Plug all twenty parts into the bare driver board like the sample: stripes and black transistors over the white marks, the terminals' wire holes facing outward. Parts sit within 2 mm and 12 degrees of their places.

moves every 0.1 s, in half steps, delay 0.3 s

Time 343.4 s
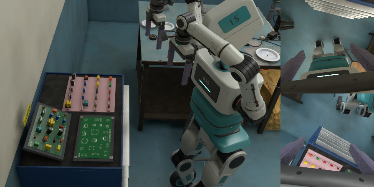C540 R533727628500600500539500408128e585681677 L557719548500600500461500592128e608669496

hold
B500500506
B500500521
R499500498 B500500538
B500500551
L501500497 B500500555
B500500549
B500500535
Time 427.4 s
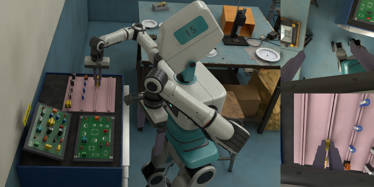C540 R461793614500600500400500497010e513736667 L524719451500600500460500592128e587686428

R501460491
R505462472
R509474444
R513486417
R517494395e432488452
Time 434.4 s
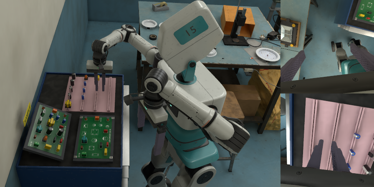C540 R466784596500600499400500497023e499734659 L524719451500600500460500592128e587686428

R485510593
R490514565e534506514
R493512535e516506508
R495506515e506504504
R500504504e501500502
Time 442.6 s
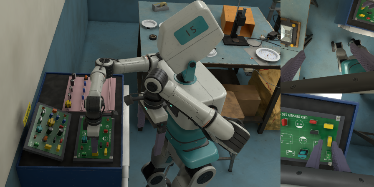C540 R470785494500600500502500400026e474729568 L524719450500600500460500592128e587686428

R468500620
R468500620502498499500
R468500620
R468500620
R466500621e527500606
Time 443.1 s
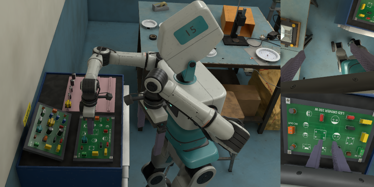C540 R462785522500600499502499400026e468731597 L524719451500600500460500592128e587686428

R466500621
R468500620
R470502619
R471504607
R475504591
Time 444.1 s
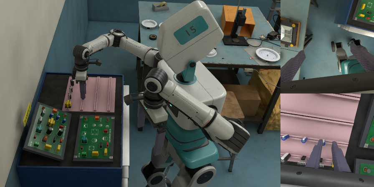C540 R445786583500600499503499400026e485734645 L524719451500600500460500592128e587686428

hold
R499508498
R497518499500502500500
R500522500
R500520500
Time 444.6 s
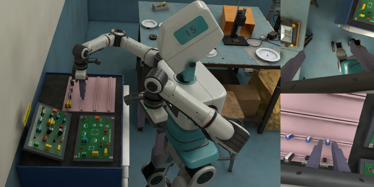C540 R445787585500600500503500400026e486735646 L524719451500600500460500592128e587686428

R500516500
R500512500
hold
hold
hold
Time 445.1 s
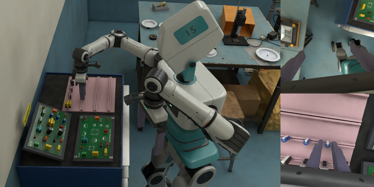C540 R445792585500600500502500400026e486736646 L524719451500600500460500592128e587686428

R500500500500500500474
hold
hold
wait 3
R500494500
R500484500
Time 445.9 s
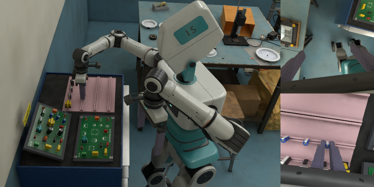C540 R445792585500600500502500400012e486736646 L524719451500600500460500592128e587686428

R500474496
R502468490
R512470471e489484485
R524480442
R534490416
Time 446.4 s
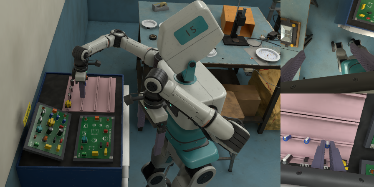C540 R445788584500600500502500400012e486736646 L524719451500600500460500592128e587686428

R542498393
R548500382
R549500380
R545502390
R537506407
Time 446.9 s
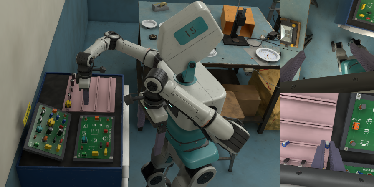C540 R453784563500600501502501400012e478733634 L524719451500600500460500592128e586687428

R526510433497498499500
R515514463
R506516484
R502514495
R500510500
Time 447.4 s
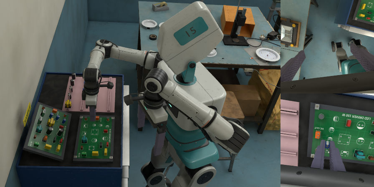C540 R463786538500600500503500400012e470732612 L524719450500600500460500592128e586687428

hold
hold
hold
R502504499
R503508501500502500500e500498500
R503512501e500498500
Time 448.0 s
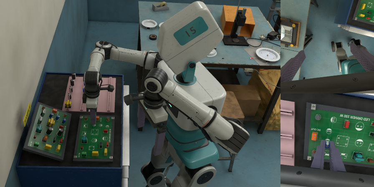C540 R464788537500600500503500400012e469733611 L524719451500600500460500592128e586687428

R500514500
R500514500
R500510500
R500506500
hold
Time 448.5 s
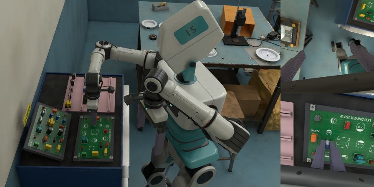C540 R464791537500600500502500400012e469734611 L524719451500600500460500592128e587686428

hold
R500504500500500500514
hold
hold
hold
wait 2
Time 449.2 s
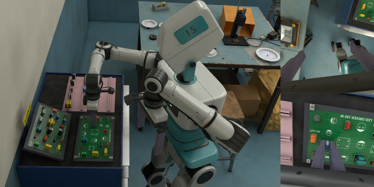C540 R464792537500600500502500400012e469734611 L524719451500600500460500592128e587686428

hold
R500490500
R500480500
R500472500
R498470501
R496478506
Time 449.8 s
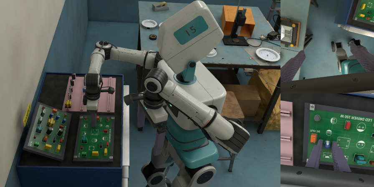C540 R464791537500600500502500400026e469734611 L524719451500600500460500592128e587686428

R494488518
R488496544
R478500572
R467502598
R462500616
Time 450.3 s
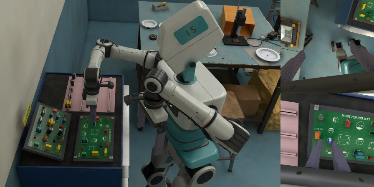C540 R463785540500600500502500400026e470731613 L524719450500600500460500592128e587686428

R462500622
R460500623
R460500623e554500577
R463500619e555498568
R467502603
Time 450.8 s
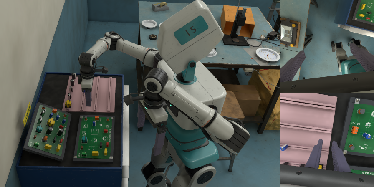C540 R454785569500600499502499400026e479734636 L524719451500600500460500592128e587686428

R474506583503498501500
R483506553
R491504525
R497502508
hold
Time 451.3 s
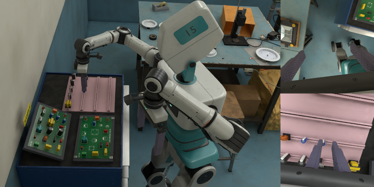C540 R445786597500600499503499400026e492735653 L524719451500600500460500592128e587686428

R500500500
hold
R500502500
R499508498500502500500
R499516498
R499520498
R500522500
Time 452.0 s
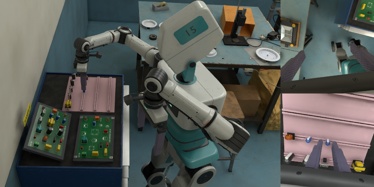C540 R444787599500600500503500400026e493735654 L524719451500600500460500592128e587686428

R500518500
R498512501
hold
hold
hold
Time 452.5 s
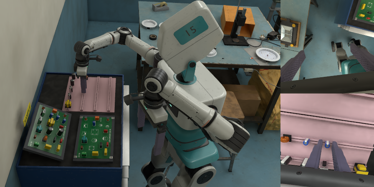C540 R444792599500600500502500400026e494736654 L524719451500600500460500592128e587686428

R502500499500500500474
hold
R500500500
hold
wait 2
R500494500
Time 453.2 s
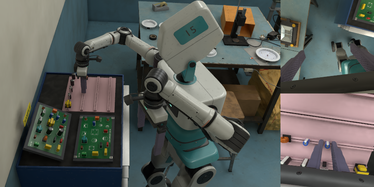C540 R444792599500600500502500400013e494736654 L524719451500600500460500592128e587686428

R500484500
R500472496
R502462490
R511464474
R524476449
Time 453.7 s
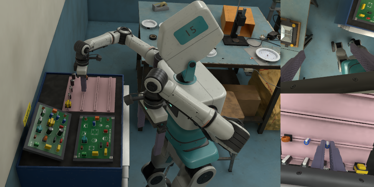C540 R444790599500600500502500400012e494736654 L524719451500600500460500592128e587686428

R535488423
R542494404e463488457
R548500393
R549500389
R551500388
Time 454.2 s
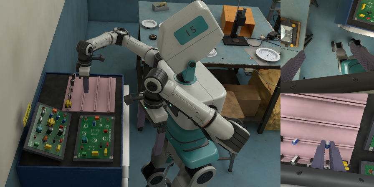C540 R450783585500600500502500400012e489734649 L524719451500600500460500592128e587686428

R551500390
R548504393
R546508398
R538514415e477492425
R525520440e487498447
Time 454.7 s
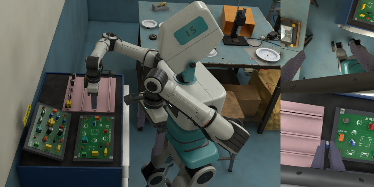C540 R464783555500600501502501400012e476732629 L524719451500600500460500592128e586686428

R514520466
R507518486
R501510497
hold
hold
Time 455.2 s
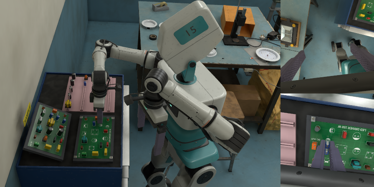C540 R472788537500600500502500400012e470731611 L524719451500600500460500592128e587686428

R500504500
R502510499
R502512499
R500514500
R501512502
R501510502
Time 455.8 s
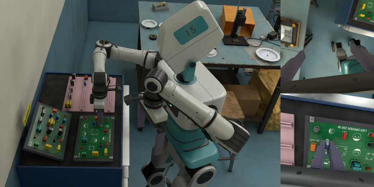C540 R472789537500600500502500400012e470733611 L524719451500600500460500592128e587686428

hold
hold
hold
R500504500500500500514
hold
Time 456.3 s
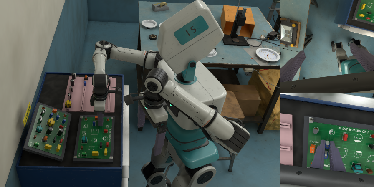C540 R472792537500600500502500400012e470734612 L524719451500600500460500592128e587686428

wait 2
R500494500
R500484500
R498474501
R498466501
R498470510500506500500
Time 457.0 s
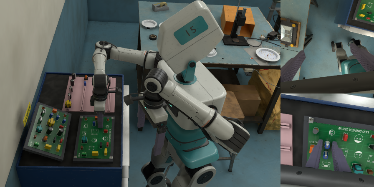C540 R472792537500600500502500400026e470734612 L524719451500600500460500592128e587686428

R492482527500516500500
R480492552500530500500
R470496580500546500500
R462498601500558500500
R459500610499564498500
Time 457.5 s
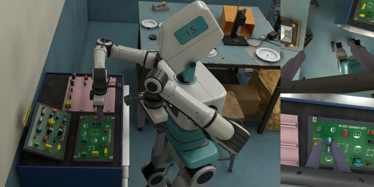C540 R471785540500600500496500400026e470731614 L524719450500600500460500592128e587686428

R458500613500568500500
R457500615502568499500e555498585
R457502615502566499500
R458500613502566499500
R458500613502566499500
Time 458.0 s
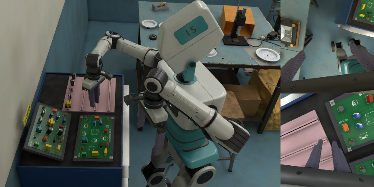C540 R461784567500600499444499417026e480733638 L524719451500600500460500592128e587686428

R458502613501566502500
R461504603501560502500
R467506587502552499500
R476508562502538499500
R486508534503520501500
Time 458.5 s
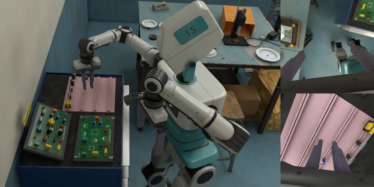C540 R449785599500600499405500468026e496734656 L524719451500600500460500592128e587686428

R495506513503508501500
hold
hold
R500500500
hold
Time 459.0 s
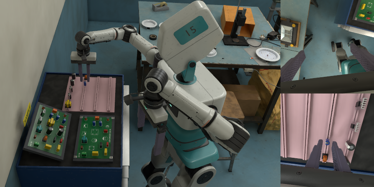C540 R444786614500600500400500498026e501735660 L524719451500600500460500592128e587686428

R500504500500498500500
R499512498500496500500
R499520498
R499522498
R500518500
R502514499
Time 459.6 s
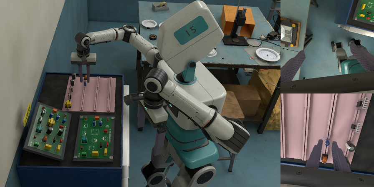C540 R444788614500600500400500496026e501735660 L524719451500600500460500592128e587686428

R500508500
hold
R500500500
hold
hold
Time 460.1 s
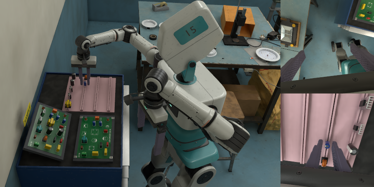C540 R444792613500600500400500496026e501736660 L524719451500600500460500592128e587686428

R500500500500500500474
hold
hold
hold
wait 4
R500494500
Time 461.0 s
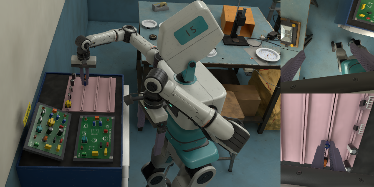C540 R444792613500600500400500496012e501736660 L524719451500600500460500592128e587686428

R500484500
R501472497498498501500
R504462490500494500500
R514464472500484500500
R525474446500470500500
R538486419500454500500
R546496398500442500500e462488466
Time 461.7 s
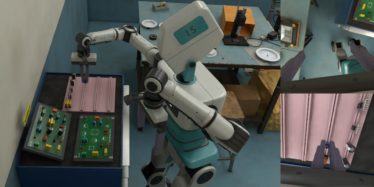C540 R444786613500600500400500494012e500735660 L524719451500600500460500592128e587686428

R552500387499436498500e454488458
R555500384499434498500e448490448
R555500384499434498500e442492435
R555500384500434500500e442488424
R555502384498434501500
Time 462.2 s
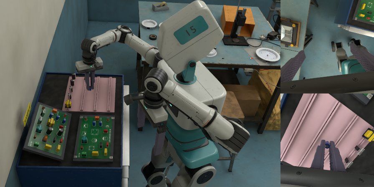C540 R455783589499600500413500450012e492733652 L524719451500600500460500592128e587686428

R555500384497434499500
R552502387499436498500
R550508392499440498500
R542514409497450499500
R528520438498464501500
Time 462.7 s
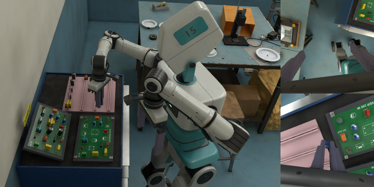C540 R470783557499600500461500408012e476730630 L524719451500600500460500592128e586686428

R516522465498480501500
R506518484498492501500
R501512497
hold
hold
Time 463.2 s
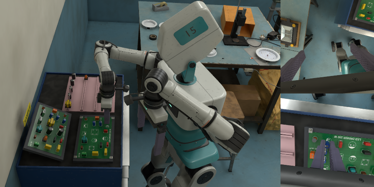C540 R480787536500600500501500400012e469732609 L524719451500600500460500592128e586686428

hold
R500504500
R500508500
R500512500e500500500
R500514500e501496502
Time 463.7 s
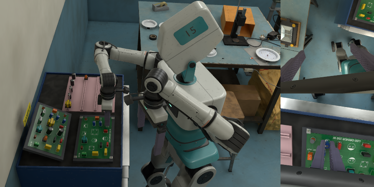C540 R481789535499600500502500400012e469732609 L524719451500600500460500592128e586686428

R500512500e500504500
R500508500e500504500
R500504500e500502500
Re500504500
hold
